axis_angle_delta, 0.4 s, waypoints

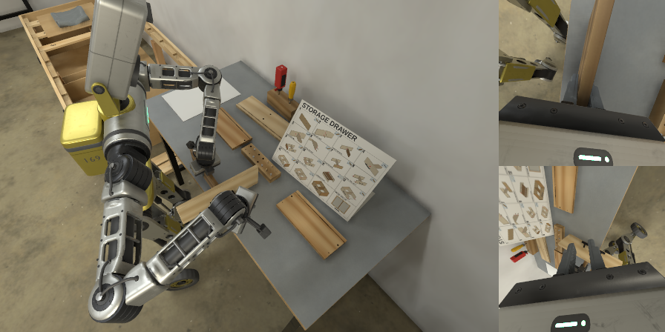R 340 -351 285, 33 35 -88, -61 -63 -48, 24. L 247 -8 50, -9 28 -96, 96 29 0, 15. Base. Camera 239 -709 1001, 17 57 -80, 96 -28 0

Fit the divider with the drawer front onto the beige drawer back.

right position: 0.0 0.0 0.0
left position: 0.3 2.9 7.8; rotation: -0.77 0.63 0.12 25.2; gripper: 0.0
base: 0.0 0.0 0.0
